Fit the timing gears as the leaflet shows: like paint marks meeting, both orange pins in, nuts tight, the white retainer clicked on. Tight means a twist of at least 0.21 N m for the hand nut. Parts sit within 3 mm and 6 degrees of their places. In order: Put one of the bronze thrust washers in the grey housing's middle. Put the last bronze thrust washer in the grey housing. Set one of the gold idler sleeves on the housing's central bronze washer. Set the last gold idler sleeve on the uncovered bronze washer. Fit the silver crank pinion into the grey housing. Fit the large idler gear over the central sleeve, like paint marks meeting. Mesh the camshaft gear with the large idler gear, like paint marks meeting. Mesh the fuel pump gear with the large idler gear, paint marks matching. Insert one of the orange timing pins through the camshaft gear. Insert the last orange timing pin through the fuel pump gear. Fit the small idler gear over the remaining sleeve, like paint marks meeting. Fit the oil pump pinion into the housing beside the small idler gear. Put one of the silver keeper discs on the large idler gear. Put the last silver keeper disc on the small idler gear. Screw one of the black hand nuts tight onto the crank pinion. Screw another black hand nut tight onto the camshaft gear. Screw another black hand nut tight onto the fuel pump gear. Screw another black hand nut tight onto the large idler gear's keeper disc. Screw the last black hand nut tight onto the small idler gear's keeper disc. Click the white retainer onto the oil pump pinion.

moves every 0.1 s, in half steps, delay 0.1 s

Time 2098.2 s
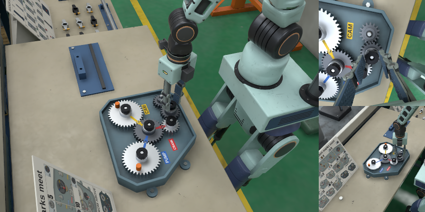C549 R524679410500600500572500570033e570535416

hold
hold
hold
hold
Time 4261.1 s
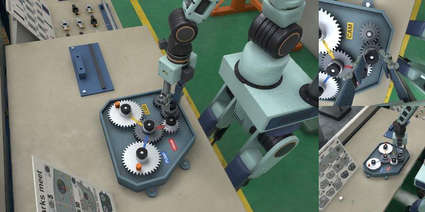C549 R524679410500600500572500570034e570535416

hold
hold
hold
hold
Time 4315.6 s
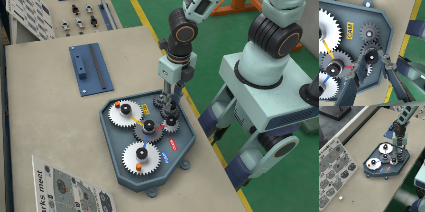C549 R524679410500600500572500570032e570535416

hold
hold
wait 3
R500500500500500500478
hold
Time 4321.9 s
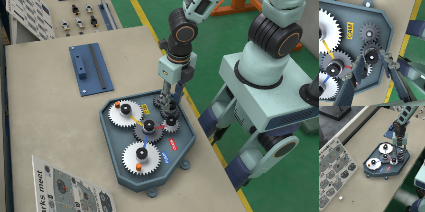C549 R524679410500600500572500570040e570535416

hold
hold
hold
hold
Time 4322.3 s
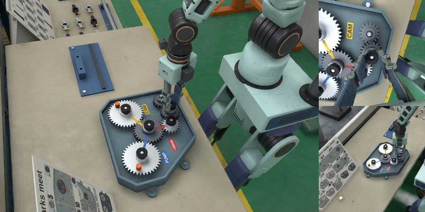C549 R524679410500600500572500570032e570535416

hold
hold
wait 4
R500500500500500500514
R500500500500500500509
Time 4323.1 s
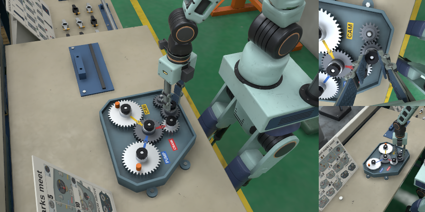C549 R524679410500600500572500570031e570535416

hold
hold
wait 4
R500500500500500500478
hold
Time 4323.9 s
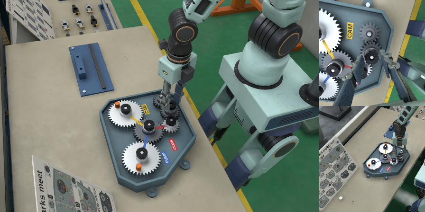C549 R524679410500600500572500570040e570535416

hold
hold
hold
hold
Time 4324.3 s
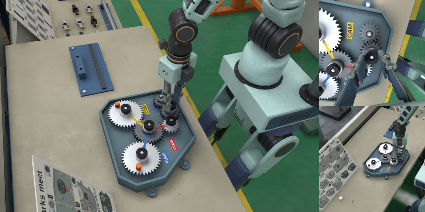C549 R524679410500600500572500570032e570535416

hold
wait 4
R500500500500500500514
R500500500500500500509
hold
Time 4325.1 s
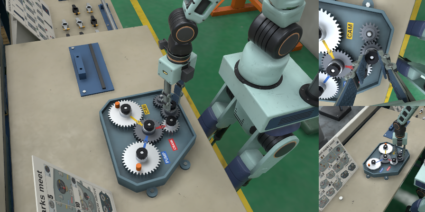C549 R524679410500600500572500570033e570535416

hold
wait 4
R500500500500500500478
hold
hold
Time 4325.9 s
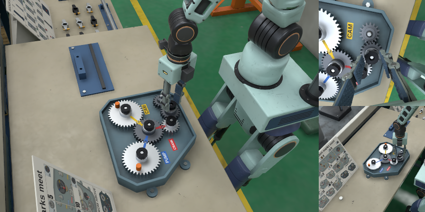C549 R524679410500600500572500570038e570535416

hold
hold
hold
hold
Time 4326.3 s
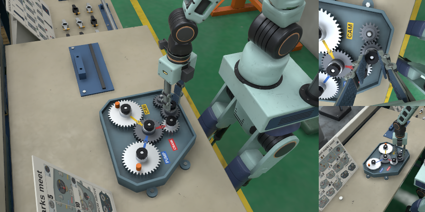C549 R524679410500600500572500570031e570535416

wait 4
R500500500500500500515
R500500500500500500509
hold
hold
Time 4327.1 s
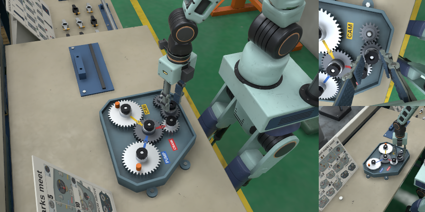C549 R524679410500600500572500570040e570535416

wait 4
R500500500500500500478
hold
hold
hold
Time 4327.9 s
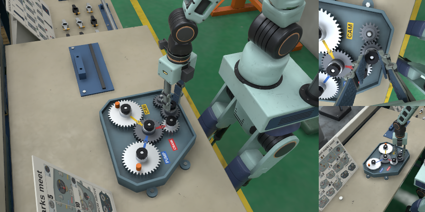C549 R524679410500600500572500570032e570535416

hold
hold
hold
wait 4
R500500500500500500515
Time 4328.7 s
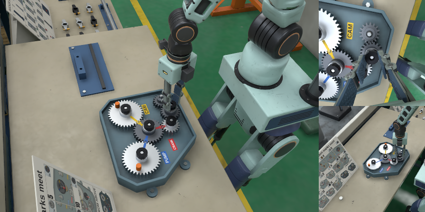C549 R524679410500600500572500570031e570535416

R500500500500500500509
hold
hold
hold
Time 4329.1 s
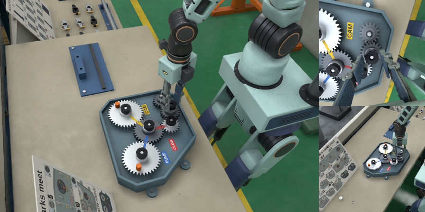C549 R524679410500600500572500570040e570535416

hold
hold
hold
R500500500500500500478
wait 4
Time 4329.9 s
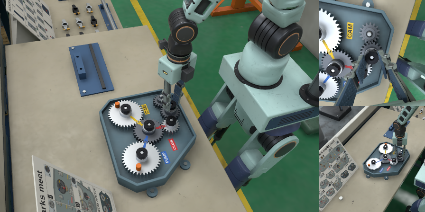C549 R524679410500600500572500570032e570535416

hold
hold
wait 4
R500500500500500500515
R500500500500500500509
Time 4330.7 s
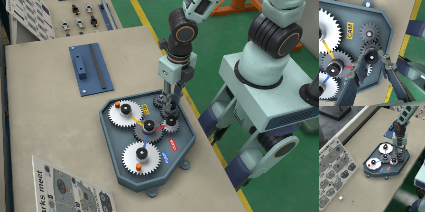C549 R524679410500600500572500570031e570535416

hold
hold
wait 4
R500500500500500500478
hold
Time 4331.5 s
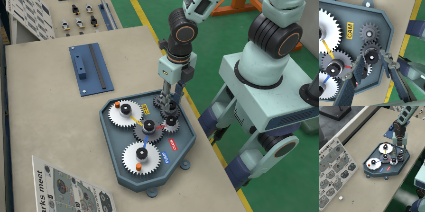C549 R524679410500600500572500570040e570535416

hold
hold
hold
hold
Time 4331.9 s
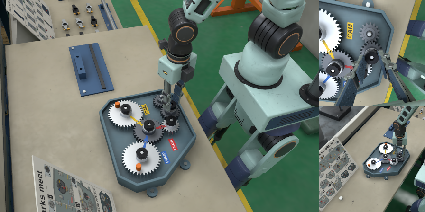C549 R524679410500600500572500570032e570535416

hold
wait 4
R500500500500500500514
R500500500500500500509
hold
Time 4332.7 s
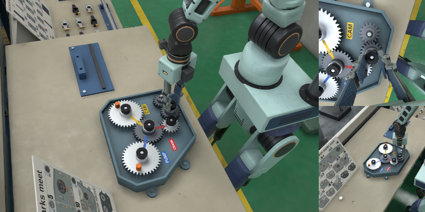C549 R524679410500600500572500570033e570535416

hold
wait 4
R500500500500500500478
hold
hold
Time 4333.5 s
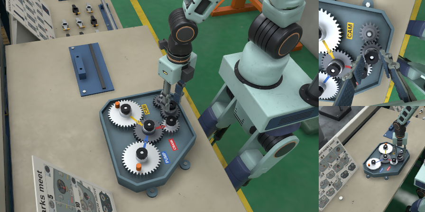C549 R524679410500600500572500570037e570535416

hold
hold
hold
hold
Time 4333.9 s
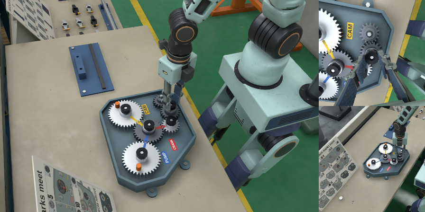C549 R524679410500600500572500570031e570535416

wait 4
R500500500500500500515
R500500500500500500509
hold
hold
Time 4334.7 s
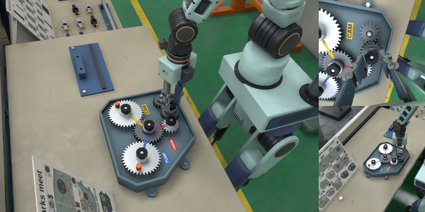C549 R524679410500600500572500570041e570535416

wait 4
R500500500500500500478
hold
hold
hold
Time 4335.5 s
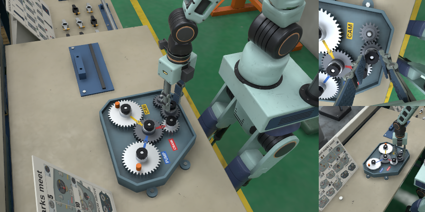C549 R524679410500600500572500570032e570535416

hold
hold
hold
hold
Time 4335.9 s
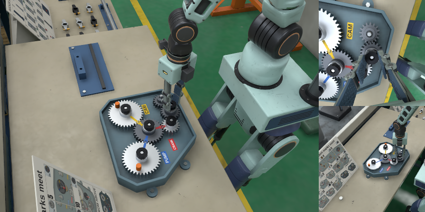C549 R524679410500600500572500570031e570535416

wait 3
R500500500500500500514
R500500500500500500509
hold
hold
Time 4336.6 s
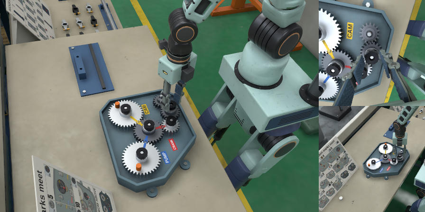C549 R524679410500600500572500570040e570535416

hold
hold
hold
hold
R500500500500500500478
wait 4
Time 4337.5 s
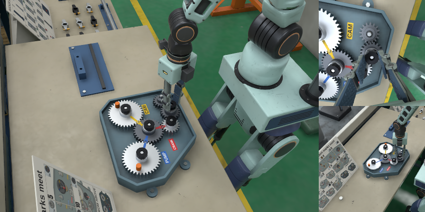C549 R524679410500600500572500570032e570535416

hold
hold
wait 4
R500500500500500500514
R500500500500500500509
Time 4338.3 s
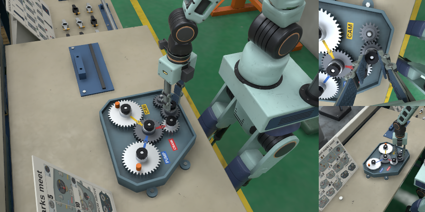C549 R524679410500600500572500570031e570535416

hold
hold
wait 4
R500500500500500500478
hold
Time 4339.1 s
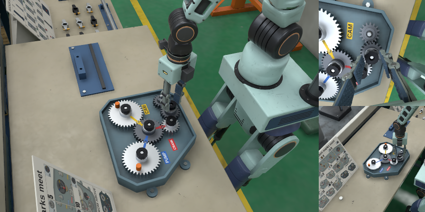C549 R524679410500600500572500570040e570535416

hold
hold
hold
hold
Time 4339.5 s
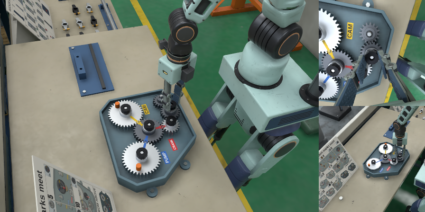C549 R524679410500600500572500570032e570535416

hold
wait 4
R500500500500500500514
R500500500500500500509
hold
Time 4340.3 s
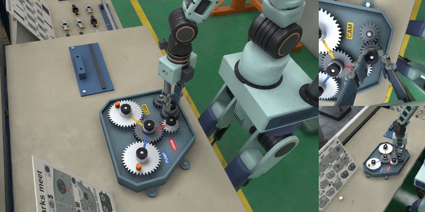C549 R524679410500600500572500570033e570535416

hold
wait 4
R500500500500500500478
hold
hold
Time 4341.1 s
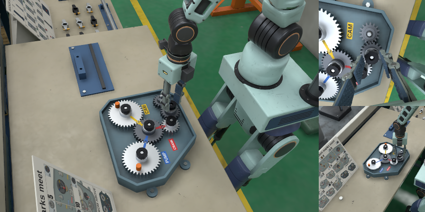C549 R524679410500600500572500570040e570535416

hold
hold
hold
hold
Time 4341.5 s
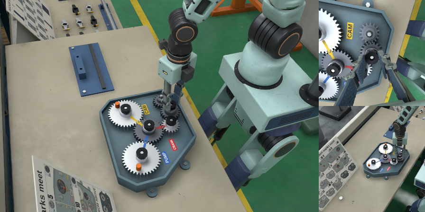C549 R524679410500600500572500570031e570535416

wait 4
R500500500500500500514
R500500500500500500509
hold
hold
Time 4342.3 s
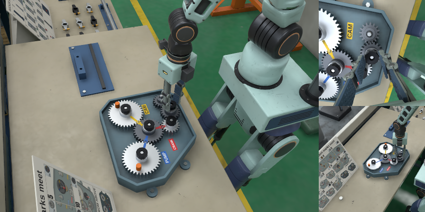C549 R524679410500600500572500570040e570535416

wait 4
R500500500500500500478
hold
hold
hold
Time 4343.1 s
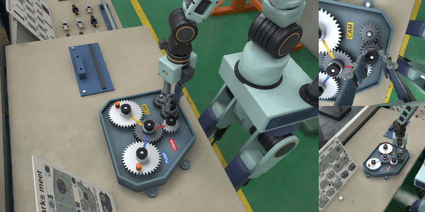C549 R524679410500600500572500570032e570535416

hold
hold
hold
hold
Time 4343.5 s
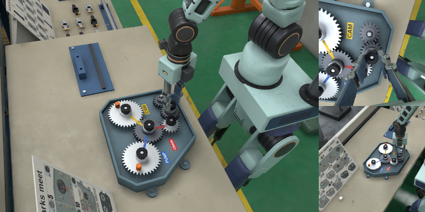C549 R524679410500600500572500570031e570535416

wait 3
R500500500500500500515
R500500500500500500509
hold
hold
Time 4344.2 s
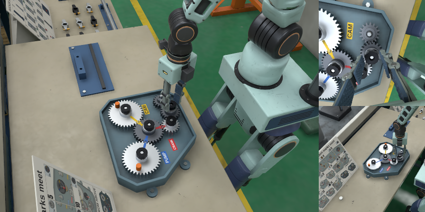C549 R524679410500600500572500570040e570535416

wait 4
R500500500500500500478
hold
hold
hold
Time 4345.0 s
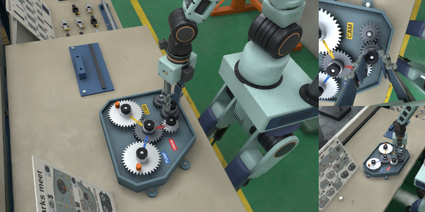C549 R524679410500600500572500570032e570535416

hold
hold
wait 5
R500500500500500500514
R500500500500500500509
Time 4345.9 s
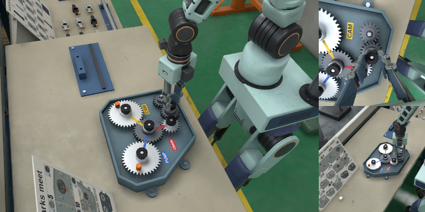C549 R524679410500600500572500570031e570535416

hold
hold
hold
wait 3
R500500500500500500478
